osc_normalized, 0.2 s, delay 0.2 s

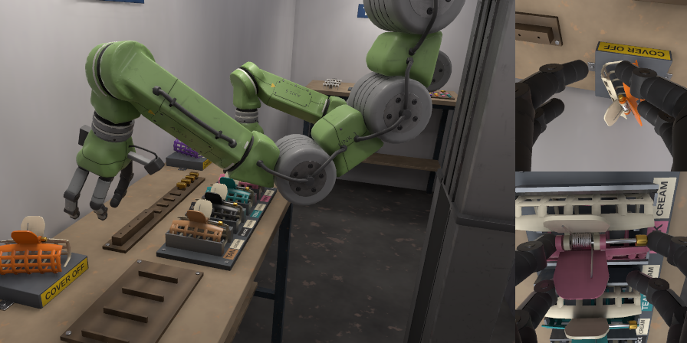R 422 -129 925, 0 0 -100, -100 0 0, 68, tips 18 -41 147, 18 43 146, -18 30 146, -18 -31 146. L 547 332 1019, 35 -16 -92, 0 98 -17, 20, tips 19 18 147, 18 -18 147, -18 -40 147, -18 41 147. Base. Camera 127 899 1333, 23 -91 -35, -96 -26 4

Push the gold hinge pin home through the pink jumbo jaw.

[0.002, 0.000, -0.001, 0.000, 0.000, 0.000, 0.60, 0.001, 0.078, -0.060, 0.000, -0.063, -0.061, 0.000, -0.060, -0.041, 0.000, 0.060, -0.041, 0.003, 0.000, -0.002, 0.000, 0.000, 0.000, 0.68, 0.000, 0.000, 0.000, 0.000, 0.000, 0.000, 0.000, 0.000, 0.000, 0.000, 0.000, 0.000, 0.000, 0.000, 0.000]
